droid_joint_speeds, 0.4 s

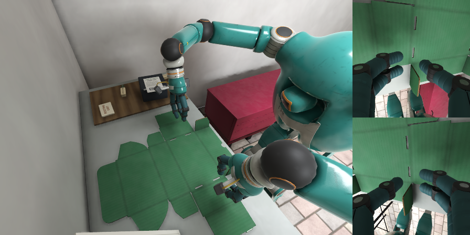R joints 104 65 -66 88 -71 78 -45, 569 -140 79, 0 38 -92, 2 -92 -38, 24, tips 0 -21 145, 12 20 146, -12 20 147. L joints 96 62 -52 90 -79 86 -39, 561 138 80, 0 -38 -93, 3 -93 38, 23, tips 0 20 145, 12 -20 147, -12 -19 146. Torso joints 395. Base. Camera 768 291 530, -27 -66 -70, -92 38 0

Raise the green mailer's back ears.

[-0.14, -0.41, 0.16, -1.23, 0.26, 0.08, -0.94, 0.81, 0.000, 0.000, 0.000, 0.000, 0.000, 0.000, 0.000, 0.000, 0.000, -0.08, -0.31, 0.13, -1.11, 0.20, -0.06, -0.91, 0.81, 0.000, 0.000, 0.000, 0.000, 0.000, 0.000, 0.000, 0.000, 0.000, 0.000, 0.000, 0.000, 0.000]
